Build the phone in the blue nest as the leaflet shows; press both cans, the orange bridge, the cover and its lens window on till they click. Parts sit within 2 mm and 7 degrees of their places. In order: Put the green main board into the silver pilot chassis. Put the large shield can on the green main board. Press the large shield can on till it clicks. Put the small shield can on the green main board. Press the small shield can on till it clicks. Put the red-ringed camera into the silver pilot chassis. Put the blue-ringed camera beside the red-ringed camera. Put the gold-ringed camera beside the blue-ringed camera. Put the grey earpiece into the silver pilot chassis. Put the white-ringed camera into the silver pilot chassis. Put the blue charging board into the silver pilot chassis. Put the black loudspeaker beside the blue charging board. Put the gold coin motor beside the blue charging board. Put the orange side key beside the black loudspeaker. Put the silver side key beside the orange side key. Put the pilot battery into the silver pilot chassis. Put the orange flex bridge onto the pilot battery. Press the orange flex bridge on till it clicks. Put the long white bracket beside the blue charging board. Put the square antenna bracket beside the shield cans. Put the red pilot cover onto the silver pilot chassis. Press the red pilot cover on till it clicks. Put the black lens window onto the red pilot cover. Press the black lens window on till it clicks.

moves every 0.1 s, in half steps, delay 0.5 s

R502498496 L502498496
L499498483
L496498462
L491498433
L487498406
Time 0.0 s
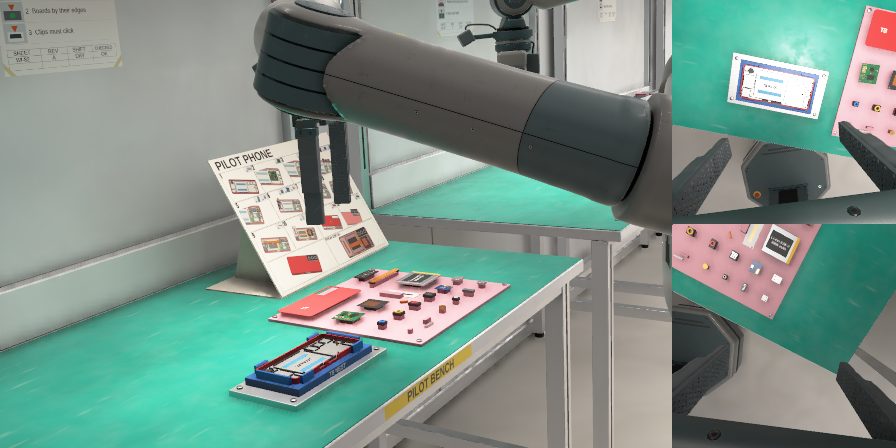C512 R582552643500600500526500597128e666472633 L497556546500600500526500597128e499501462

L483498386
R502496499 L482498374
L482498371e495510381
L482498368e503508378
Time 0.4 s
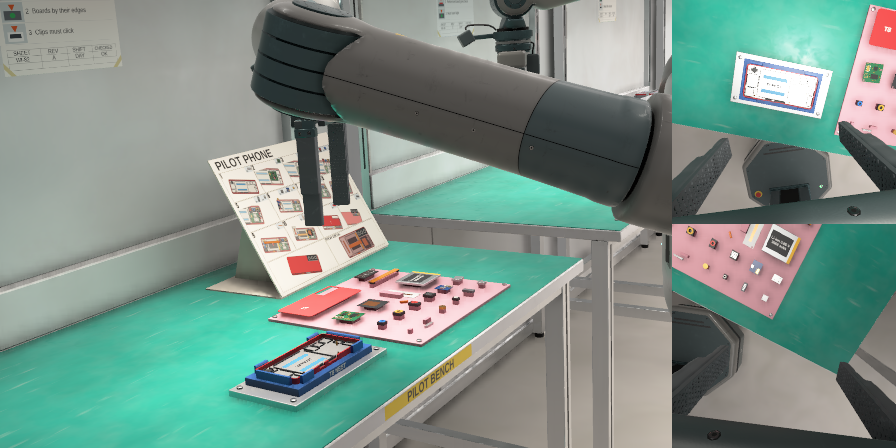C512 R582552643500600500526500597128e666472633 L496556543500600500526500597128e498501460

L482498368e508508379
L481498370
L481498370
L481498370
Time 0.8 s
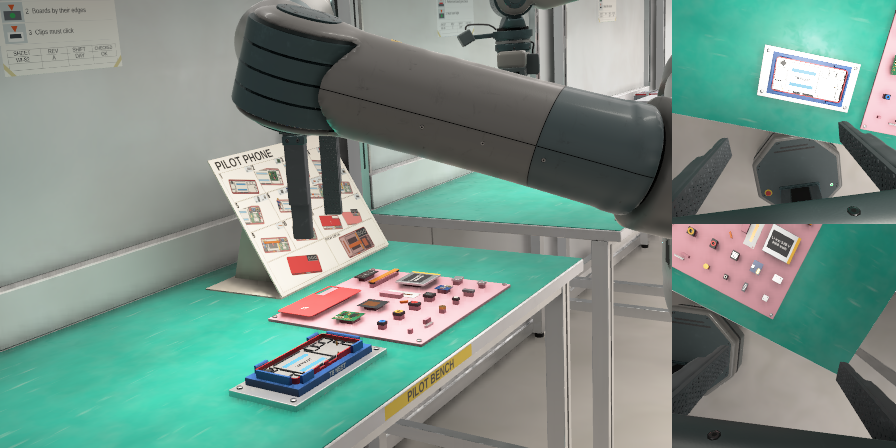C512 R582552643500600500526500597128e666472633 L493556525500600500526500597128e496502443

L481498370
L482498371e534518389
L482500371e540518392
L482500368e543518397
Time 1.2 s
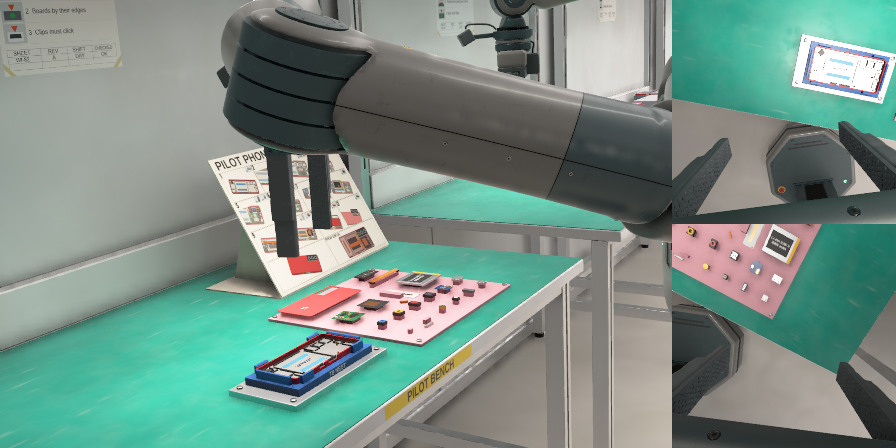C512 R582552643500600500526500597128e666472633 L490556503500600500526500597128e497503422

L482498371
L482498374
L483498386
L487500406
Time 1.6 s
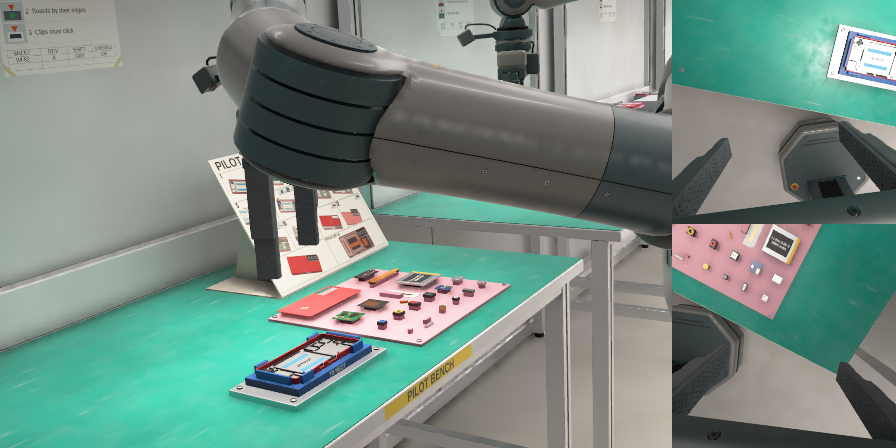C512 R582552643500600500526500597128e666472633 L486556482500600500526500597128e501507402

L492500435
L497500464
hold
L502498496
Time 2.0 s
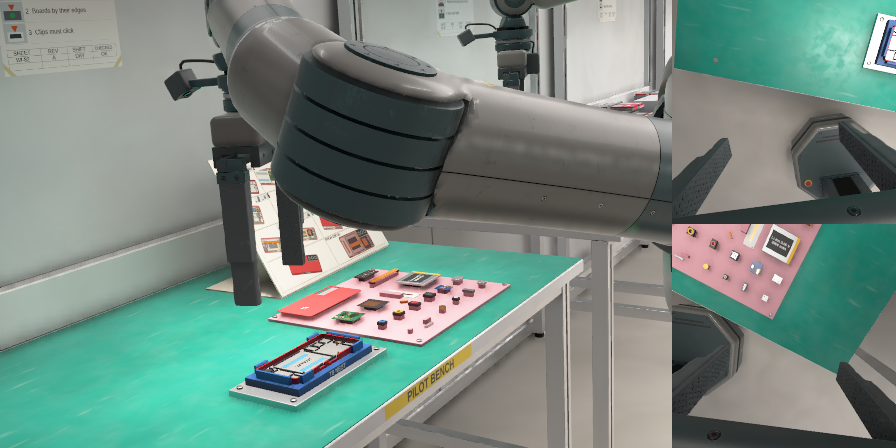C512 R582552643500600500526500597128e666472633 L483556460500600500526500597128e509511385

hold
hold
hold
hold
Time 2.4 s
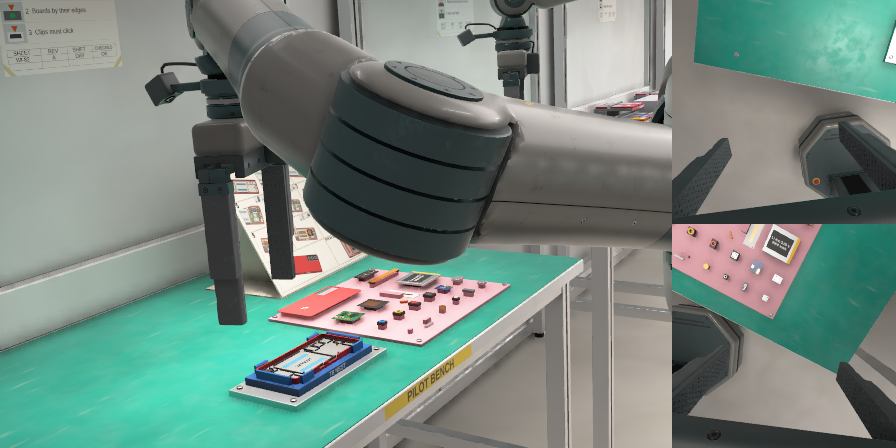C512 R582552643500600500526500597128e665472633 L481556450500600500526500597128e514514376

hold
L503496498
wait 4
R502500499
R503502500
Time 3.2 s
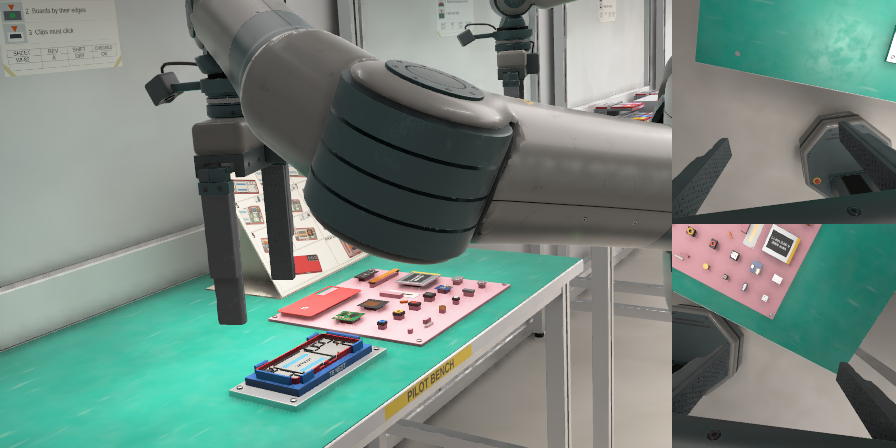C512 R582552643500600500526500597128e665472633 L481556450500600500526500597128e514514376

R504506502498504501500
R504510505497506502500e506520513
R505516509495508504500e509532521
R504522512494510505500e511544527
R504528515491512505500e512552531
R501534514489514506500e510560535
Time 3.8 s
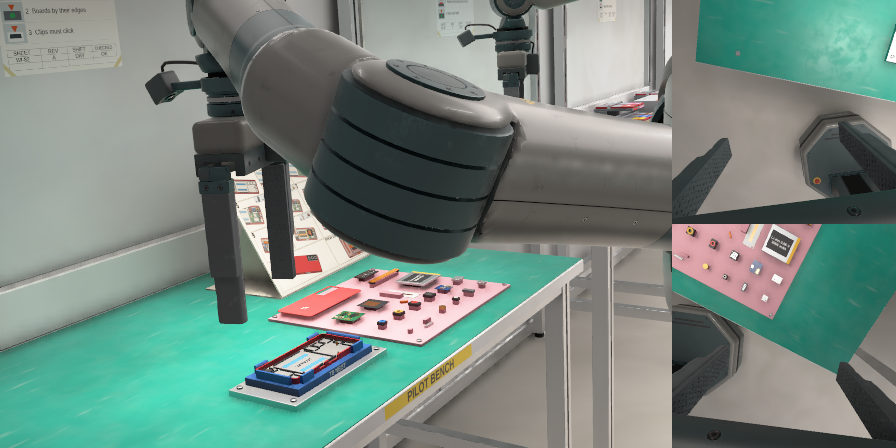C512 R582552643500600500526500597128e665473633 L482556450500600500526500597128e514514375

R497542515489516506500e508570539
R494550515488516504500e505576542
R489556512487516506500e500588546
R483562508485516504500e494596548
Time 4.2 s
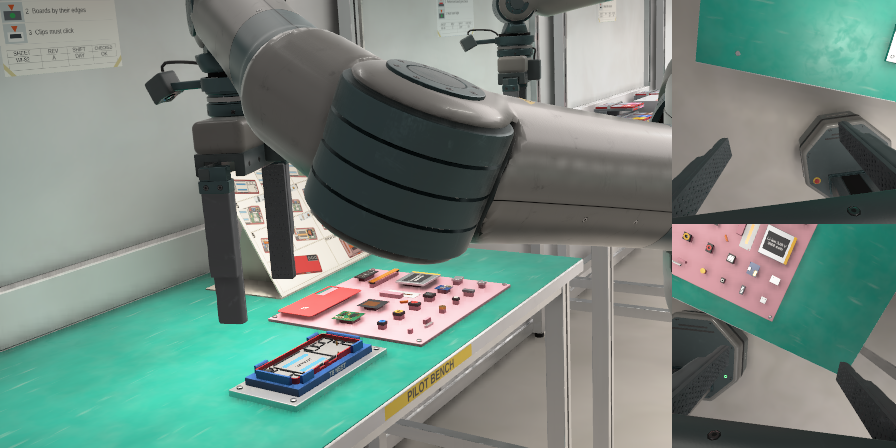C512 R582555645498600497531504595128e667477636 L482556450500600500526500597128e514514375

R477568503485516504500e487604548
R469572499484516502500e477608549
R461574493483514501500e469612548
R452576484484514500500e455614546
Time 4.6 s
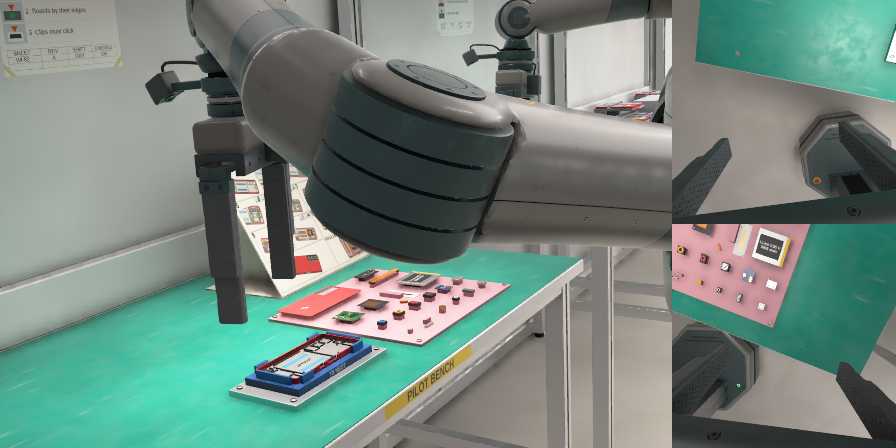C512 R581563648494599490539512591128e670488642 L482556450500600500526500597128e514514375

R441576478486512498500e438614544
R431574468486510498500e427610540
R423572461486506496500e415608537
R416566455489504496500
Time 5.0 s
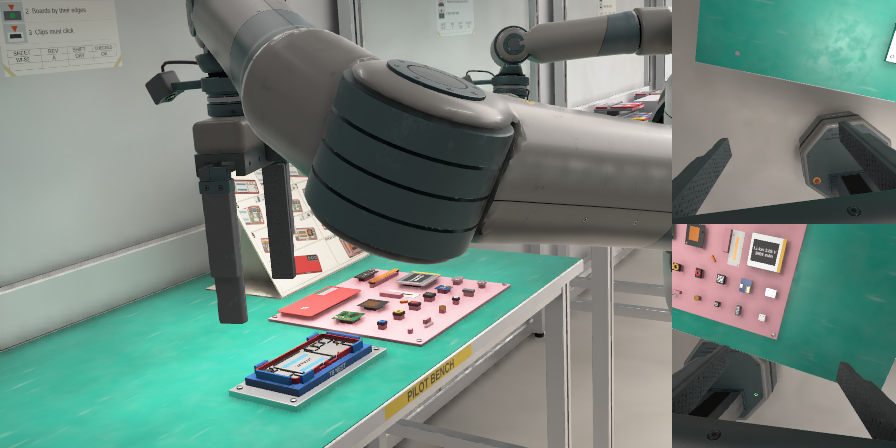C512 R577574649490598481547521586128e669505649 L482556450500600500526500597128e514514375

R409560447492504493500e390596526
R404554441495502494500e382584519
R401546436498500494500e373570511
R398536433502498493500e368556505
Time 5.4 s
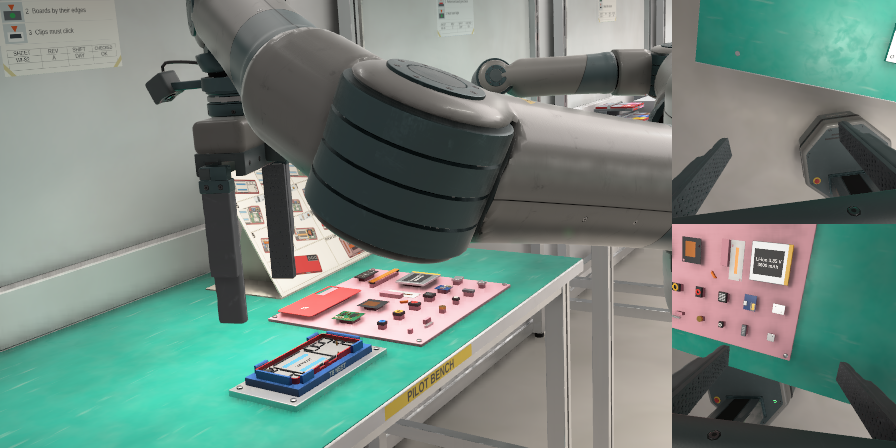C512 R569586646490596474553527581128e660523657 L482556450500600500526500597128e514514375

R398526430505496493500e366540499
R400518429508496494500e363530491 Le502496499
R403510429511496494500e362520484
R406504429513496497500e369510479
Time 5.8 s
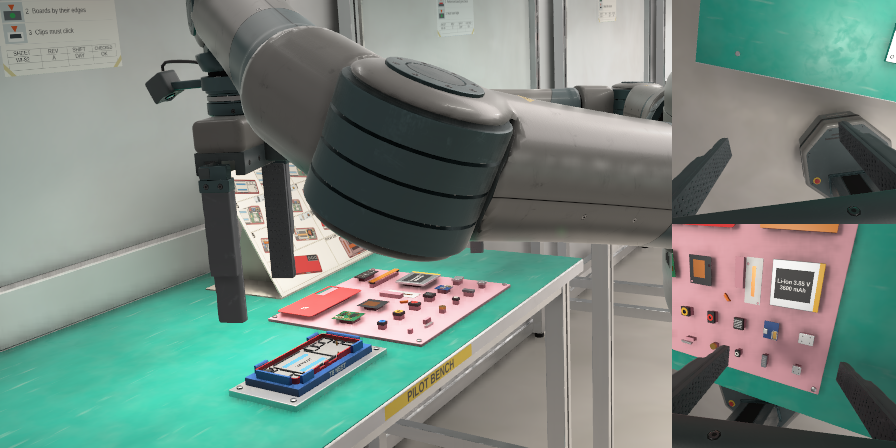C512 R551598637493595468556530577128e643540661 L482556450500600500526500597128e514513375

R413498432516496498500e372500474
R416492436517496499500e380490470
R423486441517496499500e388482469
R431484445517496499500e397476467
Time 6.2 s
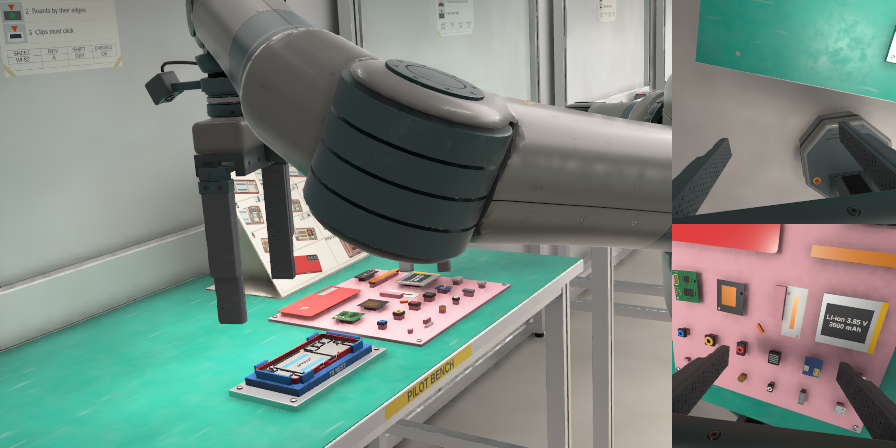C512 R534603625498595470555526579128e621548662 L481556450500600500526500597128e514514375

R437482450518496501500e406478465
R444480455518498501500e412476463
R451478460518498504500e424472466
R457480465517498502500e433474467
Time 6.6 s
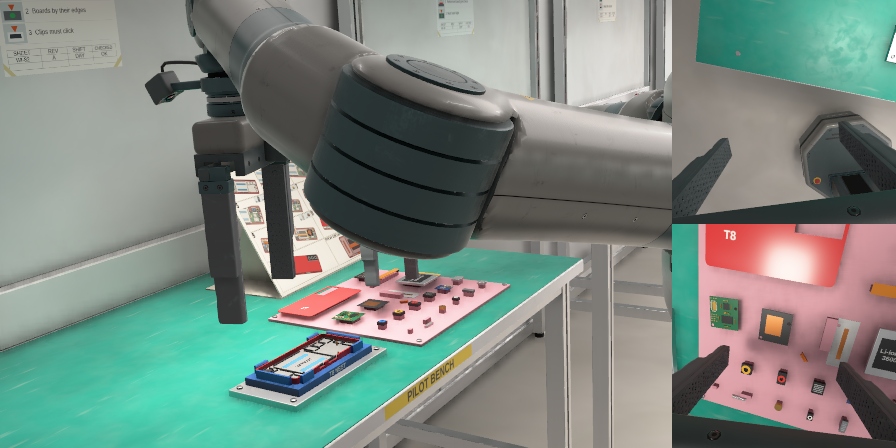C512 R519603614501598479554517582128e600548658 L481556450500600500526500597128e515513375

R465480472515498503500e444474471
R471482477e455478475
R479488483510500503500e467486480
R486490488e476486486
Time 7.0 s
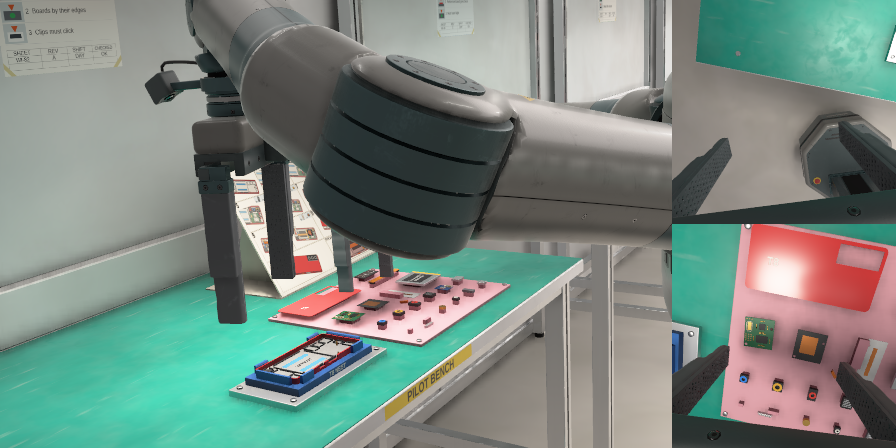C512 R508601606502599489552508585128e584544652 L481556450500600500526500597128e515513375

R492494493e485492491
Re491496495
hold
R502498499
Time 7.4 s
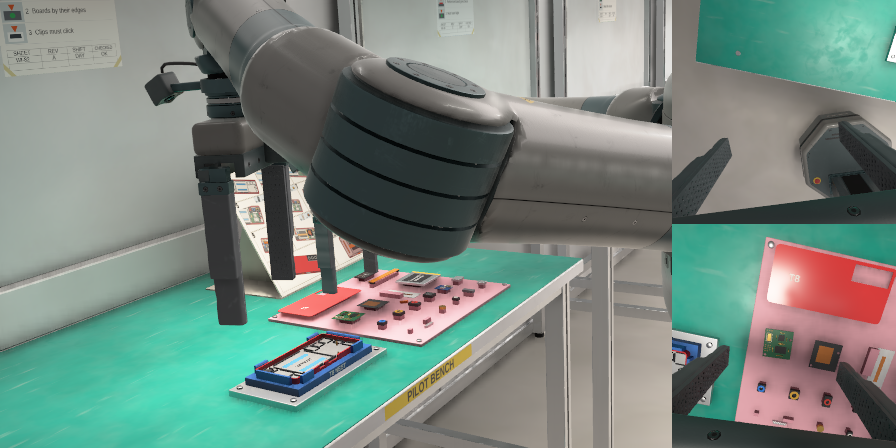C512 R502598601501600498552502586128e574540648 L481556449500600500526500597128e515513375

hold
hold
hold
hold
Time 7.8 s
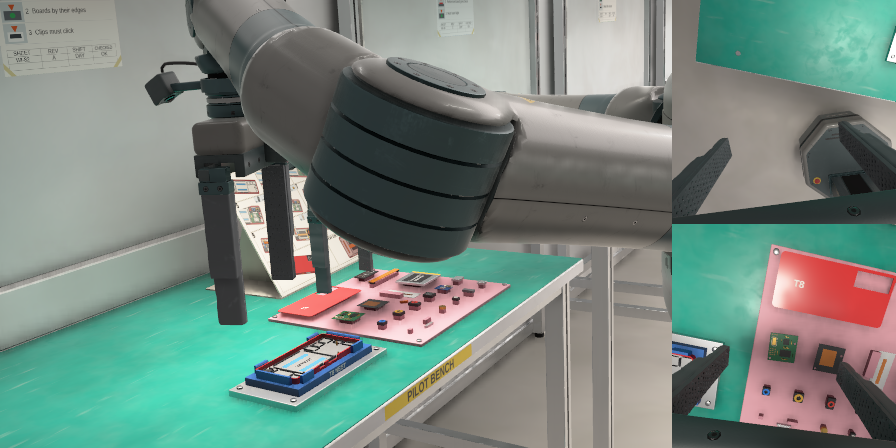C512 R500597600500600500552500586128e571538646 L482556449500600500526500597128e515513375

hold
R504496499
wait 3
R503510500500500500460
R503526500500500500460
R503546500500500500460
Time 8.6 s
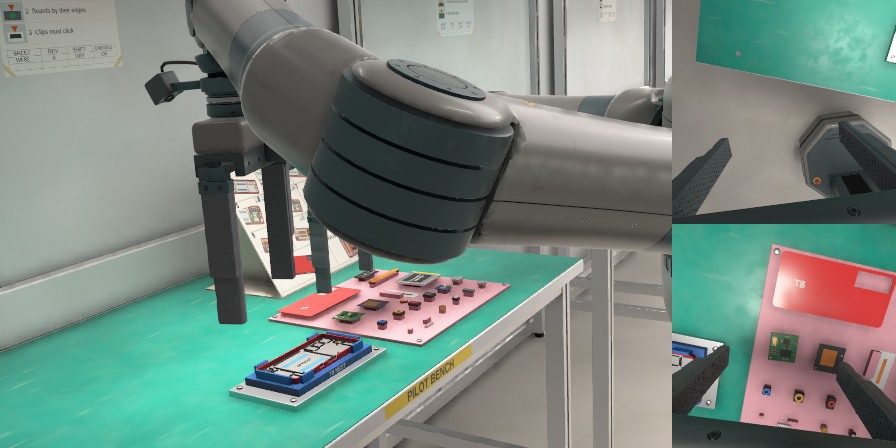C512 R500597600500600500552500586128e571538646 L481556450500600500526500597128e515513375

R502560499500500500460
R502558499
R502546499
R502528499
R503512500
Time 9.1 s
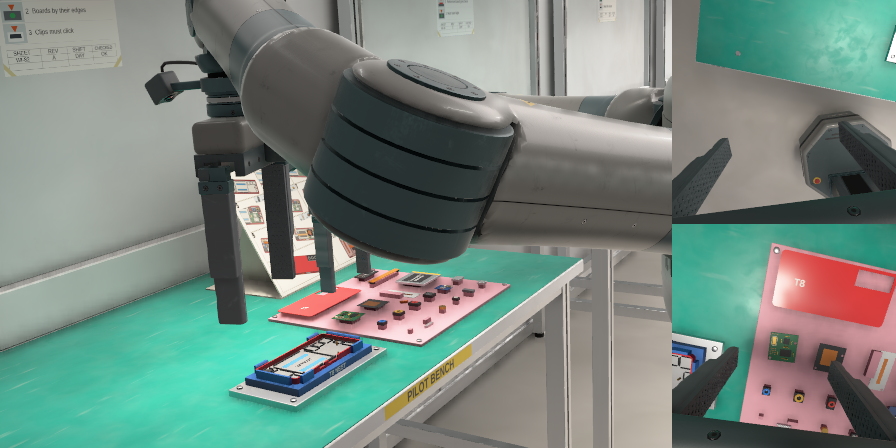C512 R500598600500600500552500586092e571538646 L482556449500600500526500597128e515513375

hold
hold
hold
R502508499501498502500
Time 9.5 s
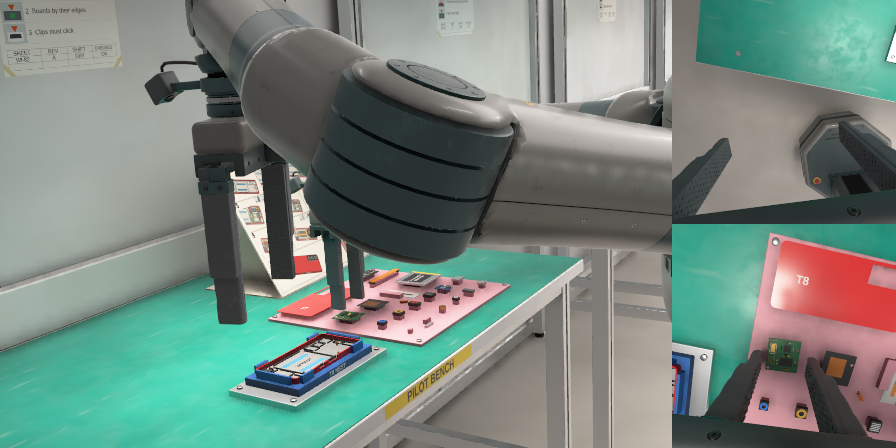C512 R500608600501600500552500586052e572543646 L481556450500600500526500597128e515513375

R499518498
R499520498
R499514498
hold
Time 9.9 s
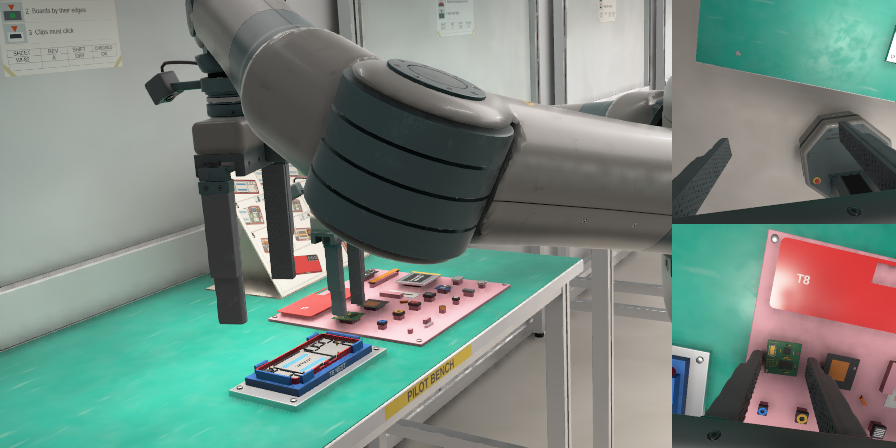C512 R500609600500600500552500586052e572544646 L482556450500600500526500597128e515513375

R503502500
R503500500
hold
hold
